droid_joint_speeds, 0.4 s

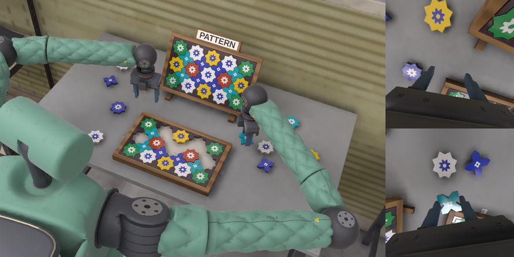R joints 63 70 -62 116 -98 96 -67, 668 -426 70, 0 -1 -100, -93 -36 0, 45. L joints 89 28 -93 101 -92 86 -107, 755 -6 64, 0 0 -100, 0 -100 0, 71. Torso joints 574. Base. Camera -447 -474 1384, 63 14 -76, 27 -96 4

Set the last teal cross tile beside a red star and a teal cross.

[-0.04, -0.15, -0.04, 0.38, -0.05, 0.04, 0.09, 0.67, -0.02, 0.03, -0.02, -0.35, 0.01, -0.04, -0.26, 0.35, 0.002, 0.000, 0.000, 0.000]
